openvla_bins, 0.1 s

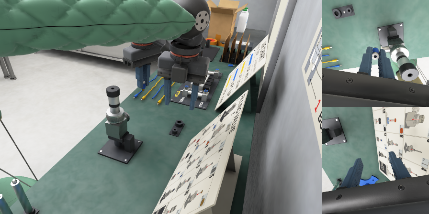R 49 -13 587, -3 83 56, 95 20 -24, 54. L -57 -78 736, -3 83 56, -73 36 -58, 14. Camera 1378, 3 -83 -56

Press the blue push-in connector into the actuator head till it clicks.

129 128 128 128 128 128 124 115 121 117 128 128 128 0
